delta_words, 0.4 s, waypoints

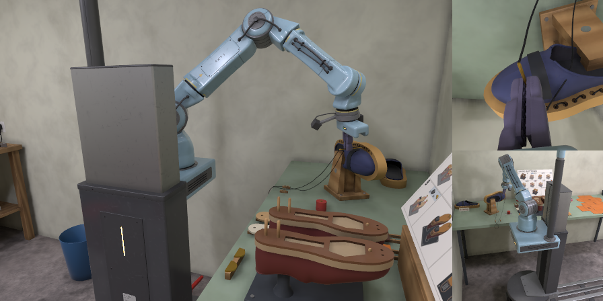R 368 217 903, 15 98 14, -16 -11 98, 2. Base. Camera 1222, -1 24 97, 100 2 0

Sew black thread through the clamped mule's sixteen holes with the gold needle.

R right 3 away 2 close 1 B500500500
